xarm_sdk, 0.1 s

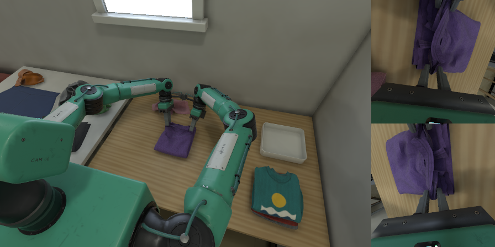R 658 -98 46, -47 17 -87, 88 0 -47, 19. L 661 41 49, -47 -16 -87, -88 0 48, 18. Base. Camera 35 -288 871, 60 22 -77, 28 -96 -5
right.set_servo_cartesian([657.7, -97.7, 46.3, -151.5, -8.6, 85.4])
right.set_gripper_position(143)
left.set_servo_cartesian([660.5, 41.1, 49.1, 151.0, -8.4, -85.5])
left.set_gripper_position(142)
base.move(0.0, 0.0, 0.0)

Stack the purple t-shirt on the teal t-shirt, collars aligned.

right.set_servo_cartesian([657.9, -96.7, 46.1, -151.5, -8.6, 85.5])
right.set_gripper_position(220)
left.set_servo_cartesian([660.9, 40.6, 48.9, 151.0, -8.4, -85.6])
left.set_gripper_position(219)
